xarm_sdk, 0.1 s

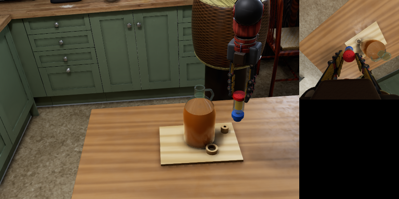R 654 -326 299, 1 -1 -100, -76 -64 0, 43. Camera 1425 -840 929, -79 21 -58, 31 95 -8
arm.set_servo_cartesian([653.8, -326.1, 299.4, -179.9, -0.5, -49.9])
arm.set_gripper_position(276)

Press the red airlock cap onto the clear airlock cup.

arm.set_servo_cartesian([643.4, -334.2, 350.9, -180.1, -0.1, -49.9])
arm.set_gripper_position(214)
